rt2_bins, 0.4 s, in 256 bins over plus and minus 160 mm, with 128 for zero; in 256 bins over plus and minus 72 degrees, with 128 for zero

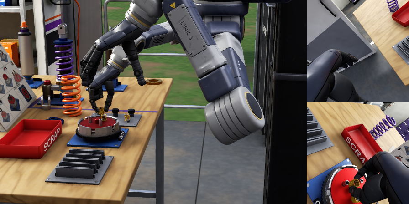R 461 -98 111, 0 0 -100, 90 44 0, 6, tips 16 32 124, 15 61 125, 7 45 63, -10 43 56, -22 42 51. L 305 369 328, 0 0 -100, -100 0 0, 96, tips 15 12 123, 21 -106 124, 4 -106 125, -13 -107 122, -28 -104 102. Base. Camera 61 1433 603, 14 -95 -29, -99 -15 -1

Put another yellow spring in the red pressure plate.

0 128 134 125 128 128 128 255 128 128 128 128 128 128 128 128 128 128 128 128 128 128 128 128 128 128 128 128 128 0 128 128 128 128 128 128 128 128 128 128 128 128 128 128 128 128 128 128
